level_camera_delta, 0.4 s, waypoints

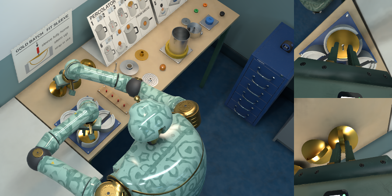R -211 1713 1121, -38 92 14, -81 -25 -53, 12. L -54 1702 867, -1 100 1, -100 -1 -1, 24. Base. Camera 2559, 11 84 53, 99 -13 0

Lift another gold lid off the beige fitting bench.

R504451489496478523488 L488456502512492481500 B500500500
